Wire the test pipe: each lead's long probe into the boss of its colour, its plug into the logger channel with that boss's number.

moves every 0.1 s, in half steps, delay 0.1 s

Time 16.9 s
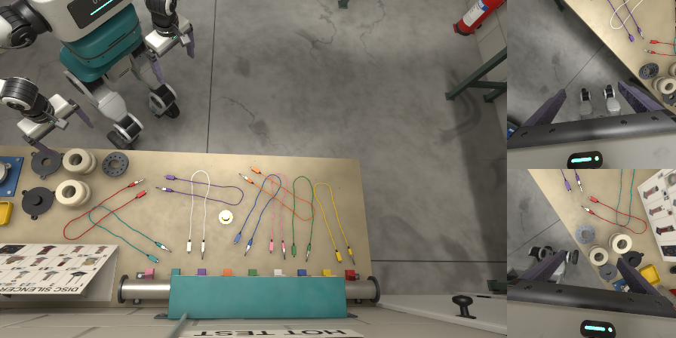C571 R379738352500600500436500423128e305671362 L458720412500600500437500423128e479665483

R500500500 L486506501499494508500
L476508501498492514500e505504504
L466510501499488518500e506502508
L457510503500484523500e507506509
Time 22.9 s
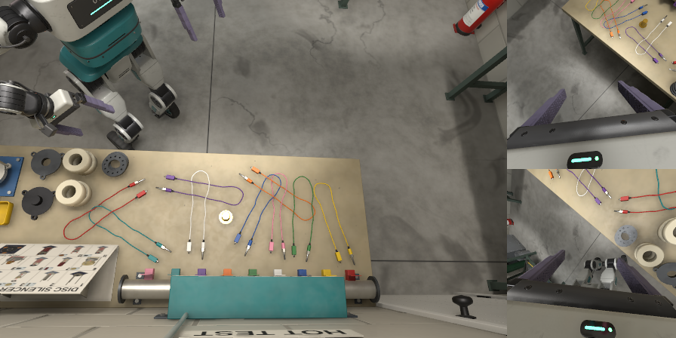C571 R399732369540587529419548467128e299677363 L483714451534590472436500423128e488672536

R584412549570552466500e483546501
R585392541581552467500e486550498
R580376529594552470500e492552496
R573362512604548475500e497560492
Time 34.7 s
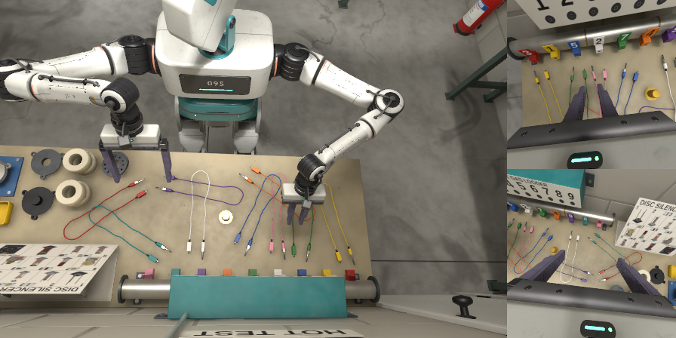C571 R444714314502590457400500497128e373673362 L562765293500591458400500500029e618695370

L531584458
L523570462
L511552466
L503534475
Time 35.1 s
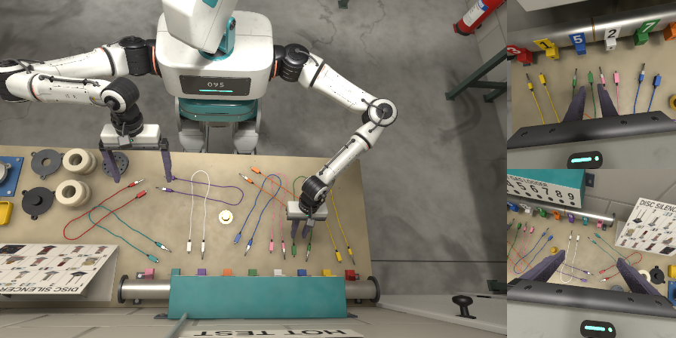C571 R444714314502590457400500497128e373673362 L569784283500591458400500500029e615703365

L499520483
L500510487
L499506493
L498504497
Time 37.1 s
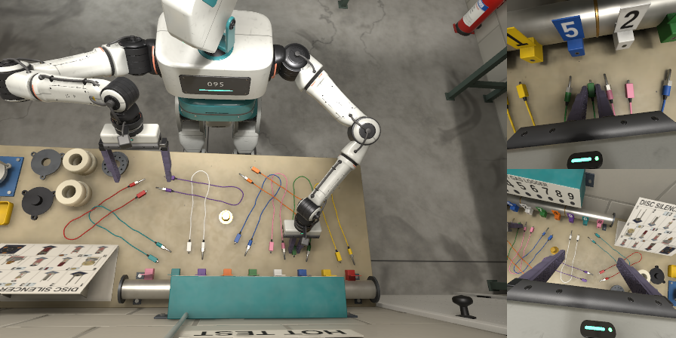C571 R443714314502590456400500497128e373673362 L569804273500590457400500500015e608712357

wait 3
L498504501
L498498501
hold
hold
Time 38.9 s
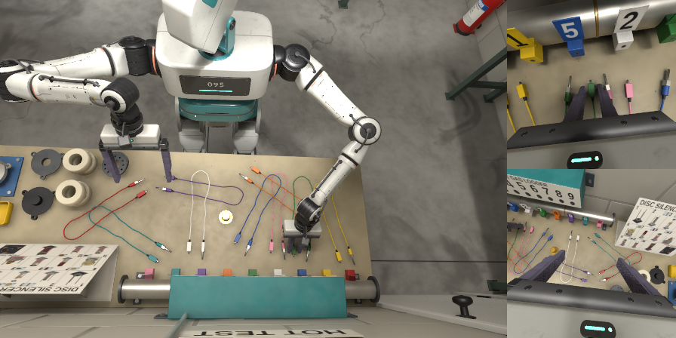C571 R444714314502590457400500497128e373673362 L569803273499590457400499500029e608712358

L500474500e505484504
L500448503e512472509
L500430513e519468518
L500426523e522464521
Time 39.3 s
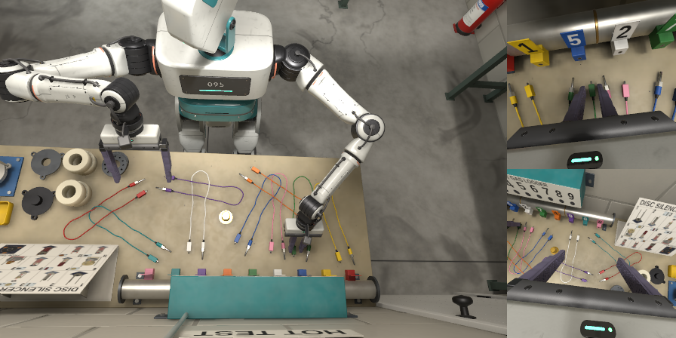C571 R444714314502590457400500497128e373673362 L569793274499590457400499500029e611707360

L501444524e519474521
L500474520
L499500511
L500516503
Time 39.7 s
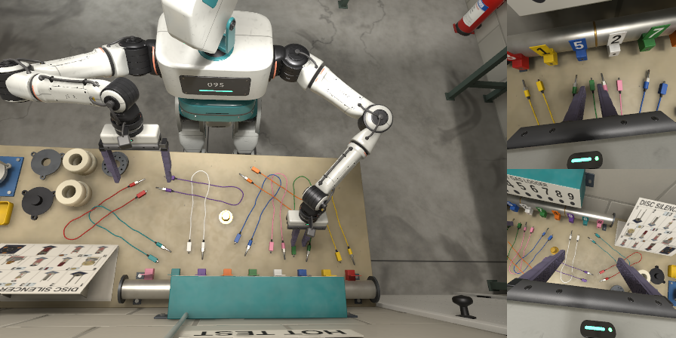C571 R444714314502590457400500497128e373673362 L569786278499590457400499500029e614703363

L500518500
L500512500
hold
L500502500
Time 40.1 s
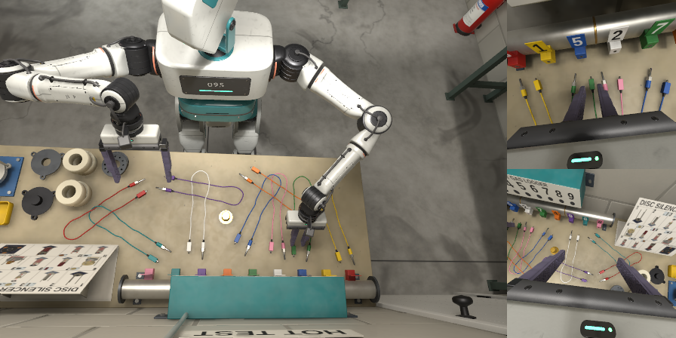C571 R444714314502590457400500497128e373673362 L569789278499590457400499500029e614705363

hold
hold
L500520490
L500542480
L499558476
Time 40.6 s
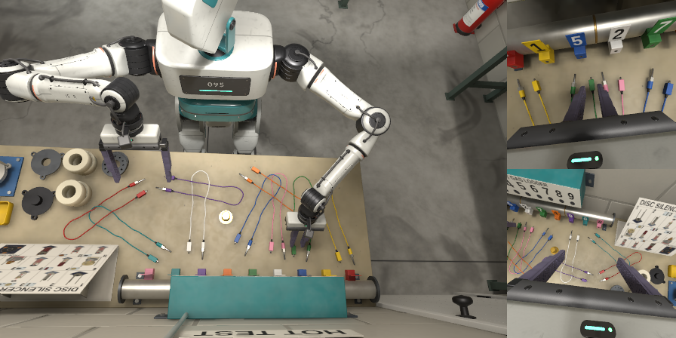C571 R444714314502590457400500497128e373673362 L569792277499591458400499500029e613705362

L499562476499500498500
L501550484
L499536493
L500518497500500500500
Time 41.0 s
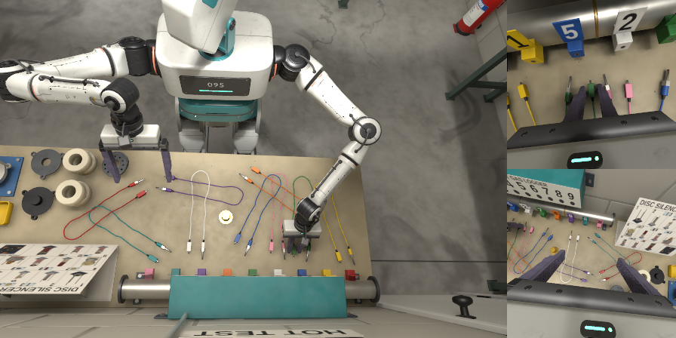C571 R444714314502590457400500497128e373673362 L569804272500590457400500500029e608711357

hold
L500510500502500499471
hold
hold
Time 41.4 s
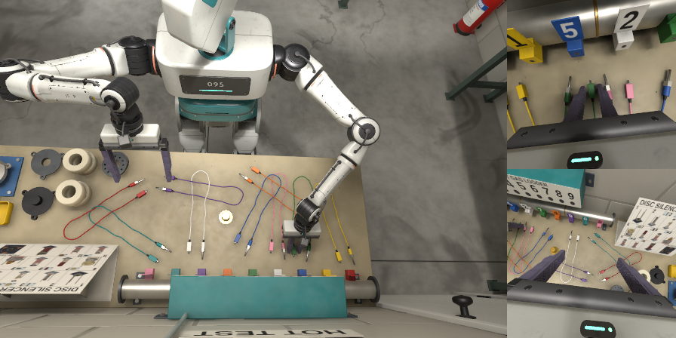C571 R444714314502590456400500497128e373673362 L568804272500590457400500500027e608712357

L504510499
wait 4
L504504499
L504500499e501494502
L504498499e500494500
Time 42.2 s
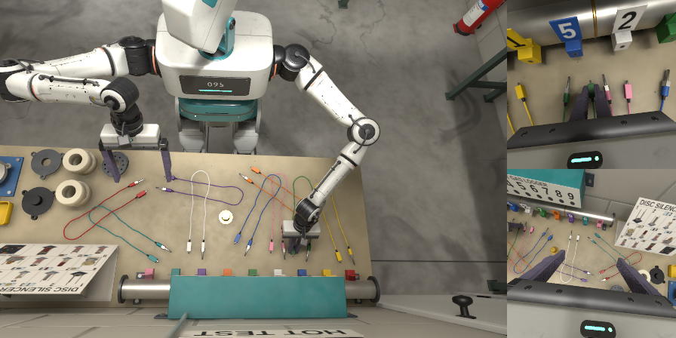C571 R444714314502590457400500497128e373673362 L568804272500591458400500500015e608712357

Le500496500
hold
hold
L500500500500500500514
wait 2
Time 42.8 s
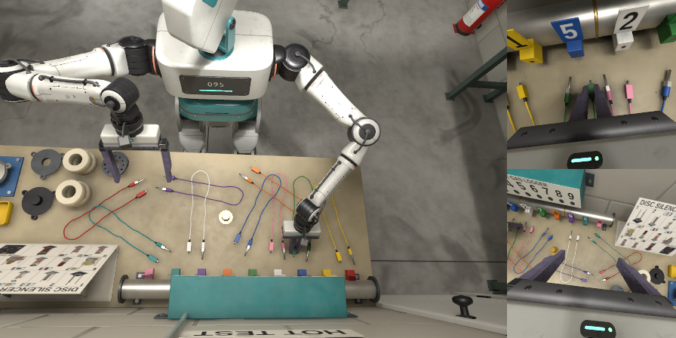C571 R444714314502590457400500497128e373673362 L569804272500591458400500500015e608711357

hold
L500496500
L501472502
L501446504
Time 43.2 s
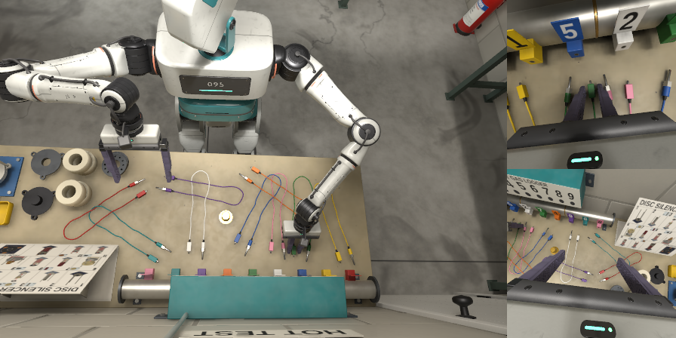C571 R444714314502590457400500497128e373673362 L569803272500591458400501500029e608710357

L500428513
L499424521e524464524
L500444523e520472522
L500474520e511486514
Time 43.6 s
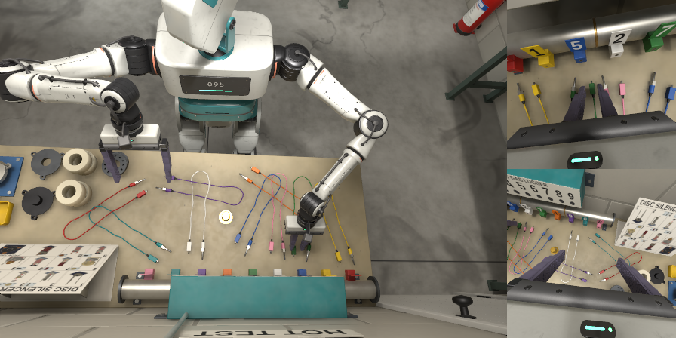C571 R444714314502590457400500497128e373673362 L569787276500590457400500500029e613704362

L500502510e506498508
L501518504e500506500
L498518501e500508500
L500510500e499502498
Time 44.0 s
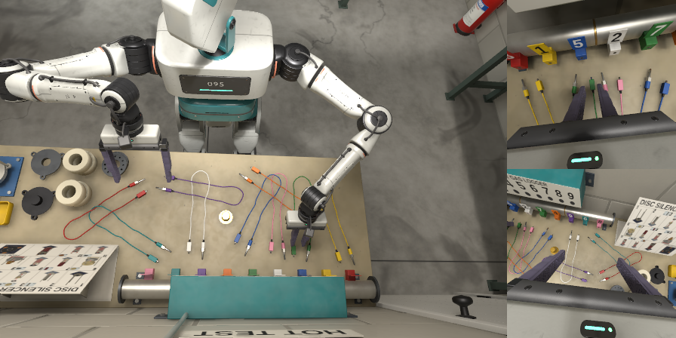C571 R444714314502590457400500497128e373673362 L569788278500591458400500500029e613704362

L500506500
hold
hold
hold
L499520493
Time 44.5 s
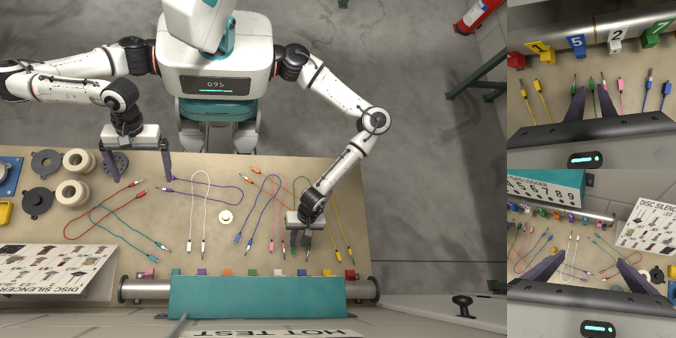C571 R444714314502590457400500497128e373673362 L569789278500591458400500500029e613705362

L500540487
L501552484498500501500
L502554486
L500546490
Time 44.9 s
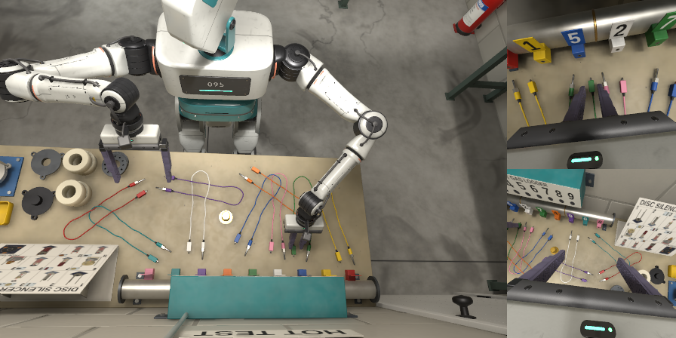C571 R444714314502590457400500497128e373673362 L569796275500590457400500500029e611708360

L499532493
L499516498
hold
L500500500
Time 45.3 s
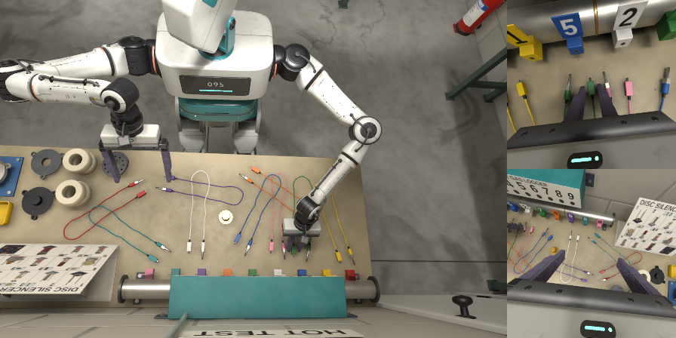C571 R444714314502590457400500497128e373673362 L569804274500590457400500500029e609712358

L500500500500500500471
L500500500
hold
hold
hold
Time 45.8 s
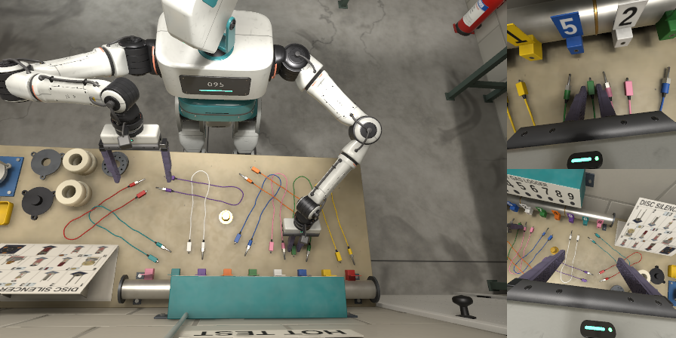C571 R444714314502590457400500497128e373673362 L569804274500590457400500500015e609712358

hold
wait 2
L500478500
L503454500e508474504
L508436501500496500500
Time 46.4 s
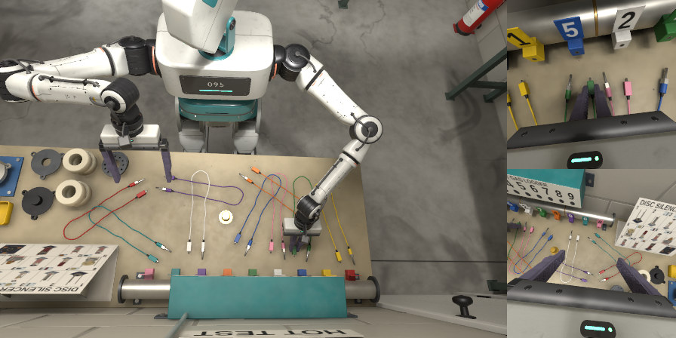C571 R444714314502590457400500497128e373673362 L569799274500590457400500500015e610709359

L520436502500494500500
L541456504501488502500
L564480504500482500500
L581502506500478500500
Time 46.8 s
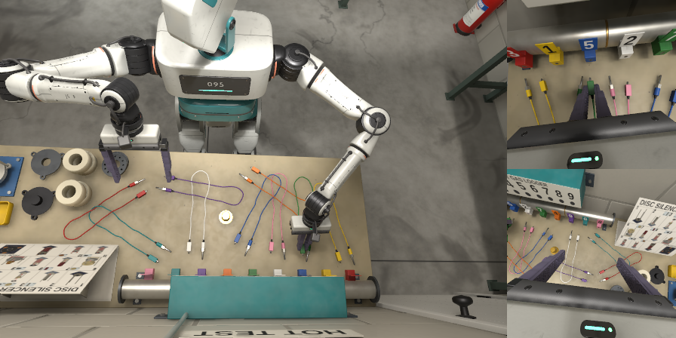C571 R444714314502590457400500497128e373673362 L575789275502590457400499493015e613705362

L586516507500474500500
L581524506500476500500e512502519
L566526504499480498500e507504512
L546536504499486498500e500508500
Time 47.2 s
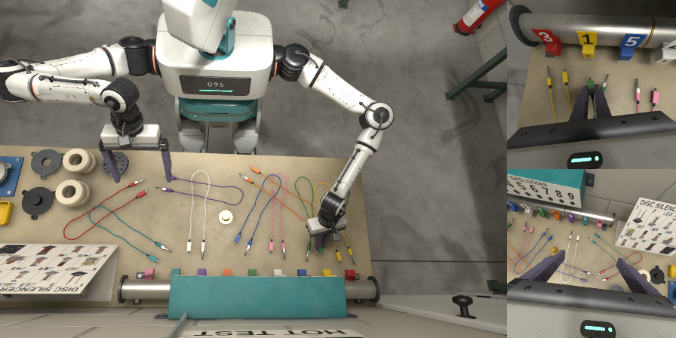C571 R444714314502590457400500497128e373673362 L595794276511590458403499474015e617706368

L527548502500492500500e495514494
L511546501
L503534500
L500516500
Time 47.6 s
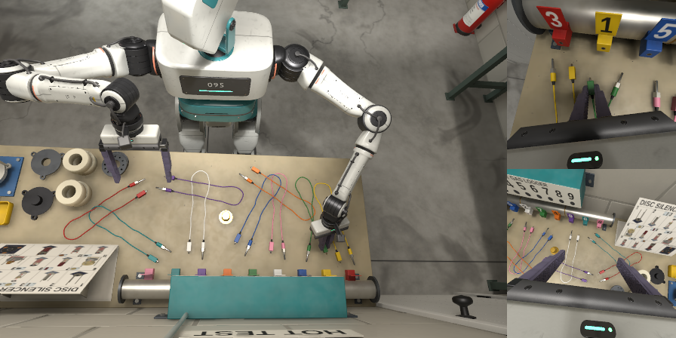C571 R444714314502590457400500497128e373673362 L598802276512590459404499470015e616709367

hold
hold
L500500500
L500500500500500500514
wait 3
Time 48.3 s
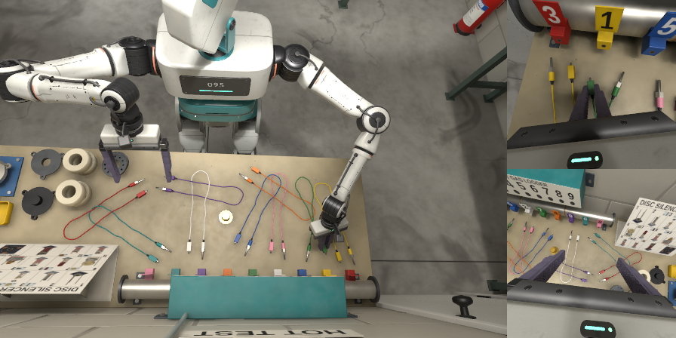C571 R444714314502590457400500497128e373673362 L598803276512590459404499470023e616709366

hold
hold
L500496500
L500474500
L500450500
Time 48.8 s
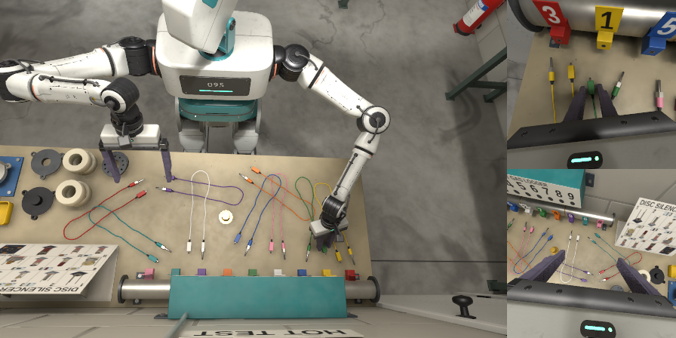C571 R444714314502590457400500497128e373673362 L598803276512590459404500471029e616709367

L493434501500502500500
L482432503502506499500
L461446508502512499500
L436466512500518500500
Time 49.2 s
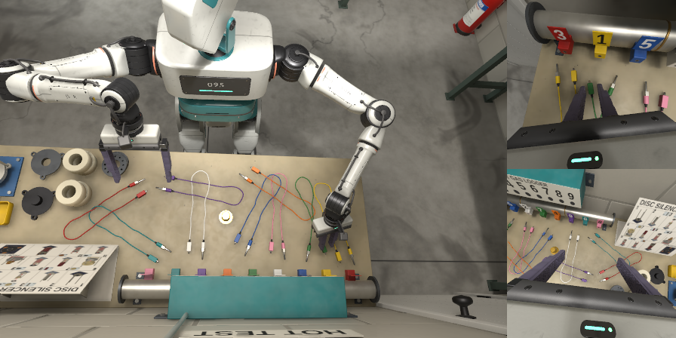C571 R444714314502590457400500497128e373673362 L596790277512590459404500472029e618705369

L414482513500524500500e495488491
L399490517500528500500e491492485
L394494519500532500500e488498481
L392496521500532500500e482500473
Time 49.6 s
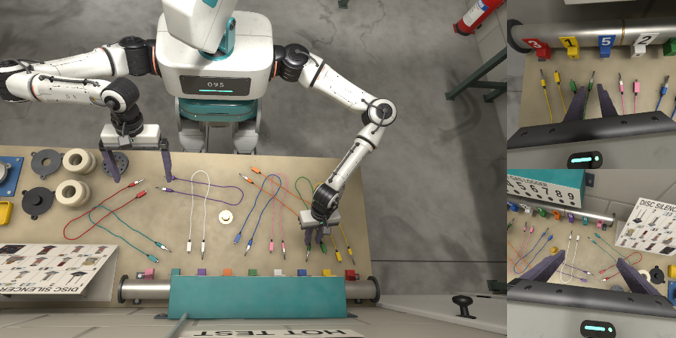C571 R444714314501590457400500497128e373673362 L579785280505590457401500490029e617703368

L391496519501532502500e477500467
L391494519501532502500e476496466
L391494519500532500500
L395494518500530500500
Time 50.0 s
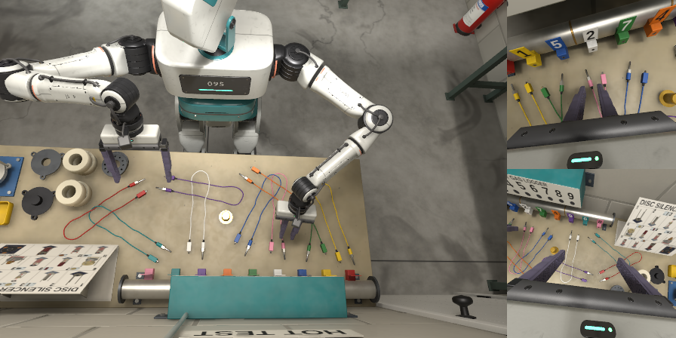C571 R444714314502590457400500497128e373673362 L552783285493590458401500517029e611702359

L408494516500526500500
L424500513503522500500
L443510501501516502500
L460520488500510500500
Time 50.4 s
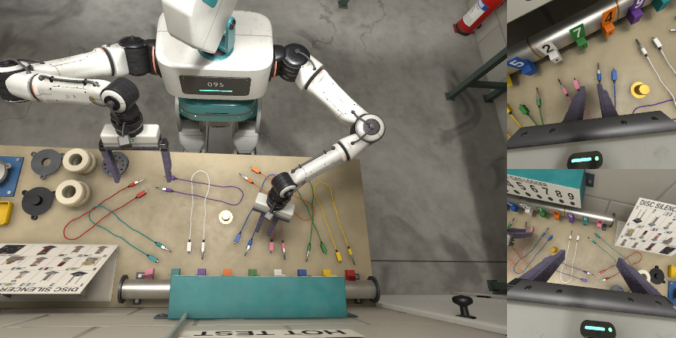C571 R444714314502590457400500497128e373673362 L533783288485591460406500535029e604704352

L477520483
L491516485e485500487
L497512490
L498508494
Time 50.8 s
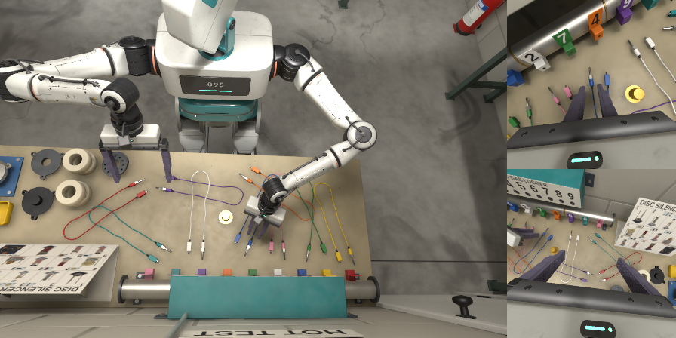C571 R444714314502590457400500497128e373673362 L528787285485591461407501538029e600705349

hold
hold
hold
L497520490
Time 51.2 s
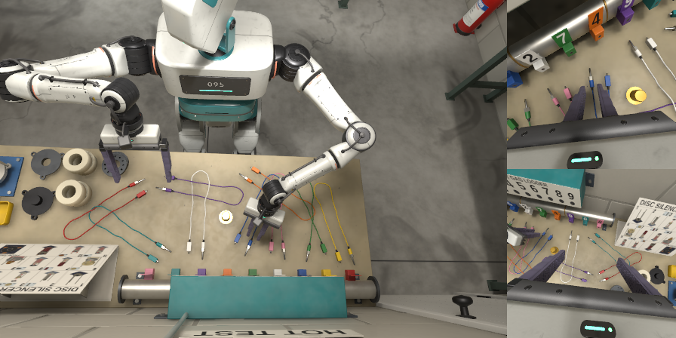C571 R444714314502590457400500497128e373673362 L528788285484591461407501538029e600705349

L494542482500500503500
L492556481
L492560481
L495550486
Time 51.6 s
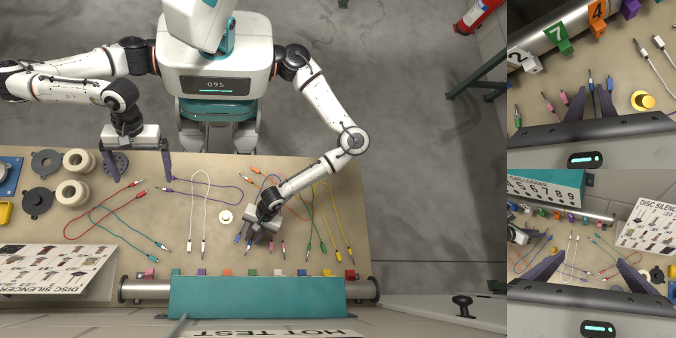C571 R444714314502590457400500497128e373673362 L527797281483590461407499538029e597710347

L498534494
L500518497
hold
hold
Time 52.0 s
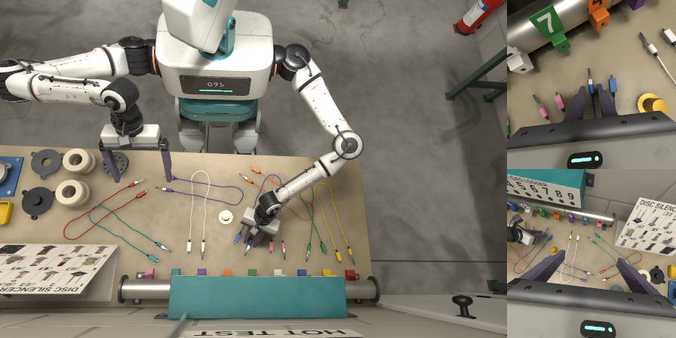C571 R444714314502590457400500497128e373673362 L526804280483590461407500538029e594714346

L500500500500500500471
hold
hold
hold
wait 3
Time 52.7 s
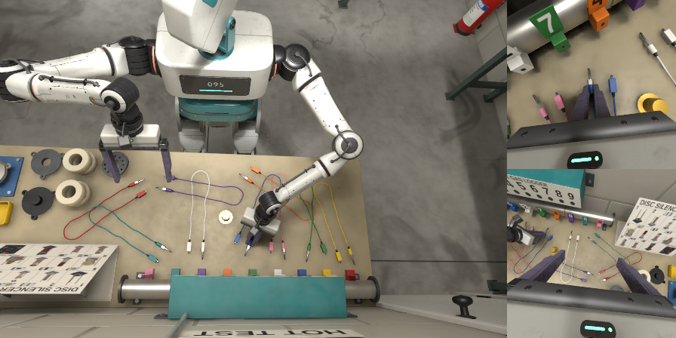C571 R444714314502590457400500497128e373673362 L526804280483590461407500538012e594714346

hold
L500476500500500500506
L503450500e511470501
L511432501500498500500e516462505
L524432502500494500500e527462515
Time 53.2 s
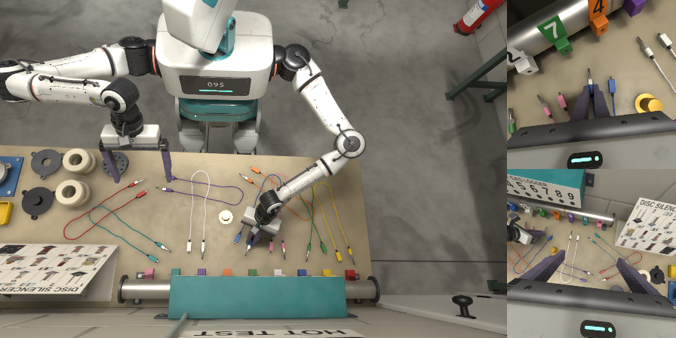C571 R444714314502590457400500497128e373673362 L527798280483590460407500538012e596711346

L547448502500488500500e533470523
L571472503500482500500e541484534
L591492506500478500500e543494540
L601504506500476500500e546496546
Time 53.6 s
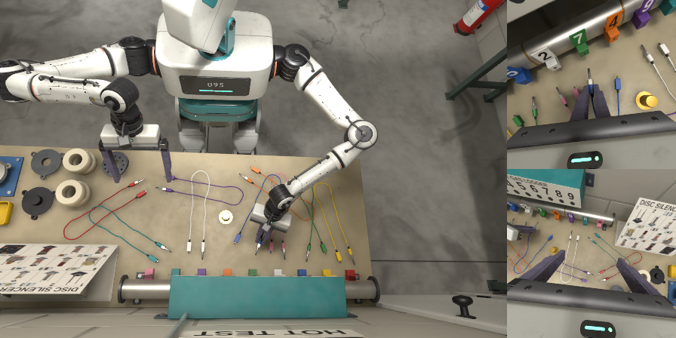C571 R443714314502590457400500497128e373673362 L536787280487590459405500530012e603705351

L603510506500476500500e540500545
L602510507500476500500e538500546
L592508507500478500500
L576506504502480499500
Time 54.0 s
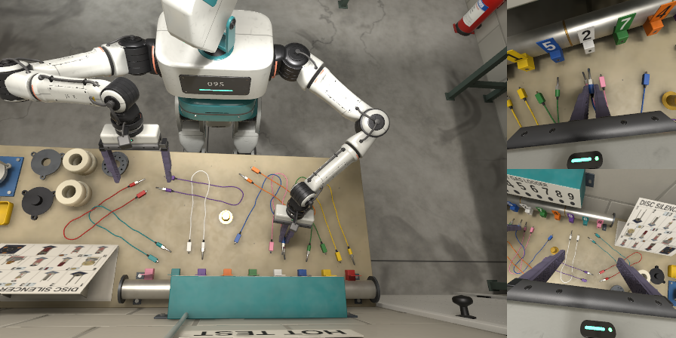C571 R444714314502590457400500497128e373673362 L559789281494590457401499512012e613704362

L555504493500486497500
L536504485499492498500
L517504479500496500500
L507504479500498500500
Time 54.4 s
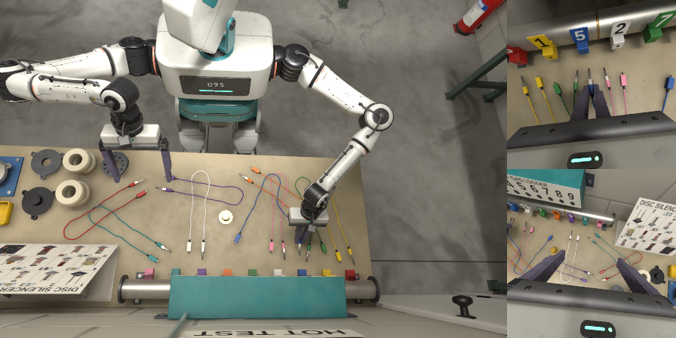C571 R444714314502590457400500497128e373673362 L572790280500590457400500500012e615705365

L501502484
L498502491
hold
L500500500
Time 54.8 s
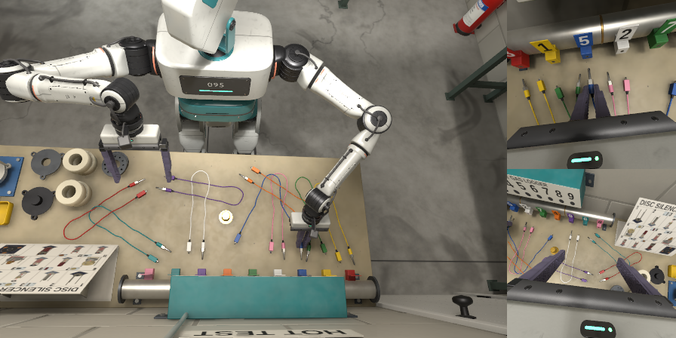C571 R444714314502590457400500497128e373673362 L573791277500590457400500500012e614706364

hold
L500500500
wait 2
L499500483500500500490
L500502467
L500502467
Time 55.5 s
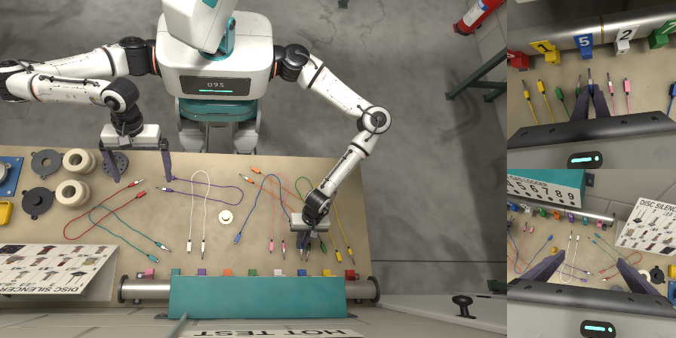C571 R444714314502590457400500497128e373673362 L573791275500590457400500500012e613706363

L500500474500500500500
L502498480e489494486
L501498484
L500498490
